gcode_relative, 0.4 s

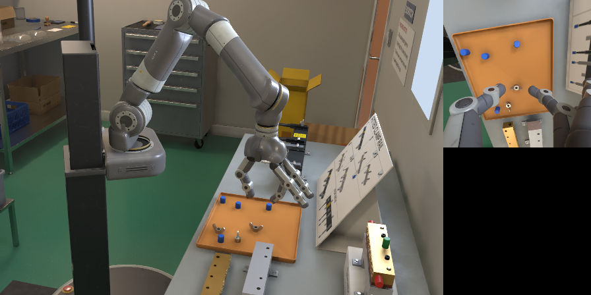R 358 -442 102, 2 -2 -100, 75 -66 3, 46, tips 0 -36 176, 30 124 157, 0 33 178, -30 124 157. Base. Camera -148 -1534 730, 30 87 -38, 95 -31 5

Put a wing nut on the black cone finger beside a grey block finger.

G91 G1 X-20.7 Y-26.9 Z-21.9 A1.3 B0.7 C1.1 S46.3
